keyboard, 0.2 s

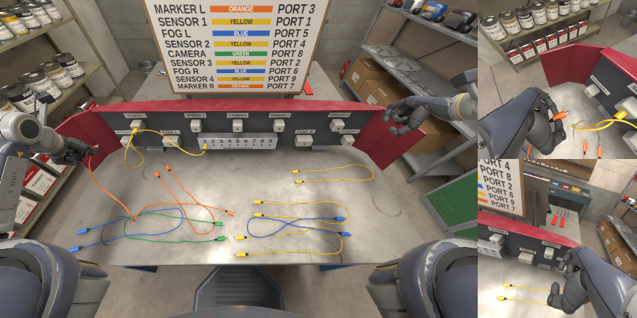R 436 335 380, -37 93 6, 16 0 99, 14, tips 17 26 106, 17 68 107, 6 43 74, -10 41 65, -21 40 59. L -483 436 365, 41 84 36, 91 -37 -18, 2, tips 19 -34 106, 19 -57 107, 6 -45 63, -10 -43 55, -22 -42 50. Base. Head 0 52. Camera 1435, 0 79 61, 100 0 0

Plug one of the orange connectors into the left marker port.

L> a8 f46 w13 k2 q6 l4 x2
